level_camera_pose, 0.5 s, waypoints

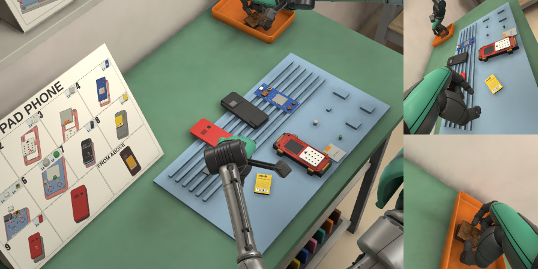R 137 1159 1346, -17 97 17, -66 -24 71, 19, tips 17 23 107, 17 69 108, 6 45 63, -10 42 56, -22 42 51. L 77 1090 773, 0 100 0, -26 0 -97, 15, tips 16 -25 124, 15 -68 126, 6 -43 74, -10 -40 66, -21 -39 60. Base. Camera 1180, -1 78 63, 100 1 0
R534790586483597517434476571019t500500500i500500500m500500500r500500500l500500500 L519773443500600500474500403015t500500500i500500500m500500500r500500500l500500500 B500500500

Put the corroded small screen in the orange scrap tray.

R534791586483597517434476571024t499496500i499505500m500499504r500498502l500499501 Lt501500500i500500499m500500501
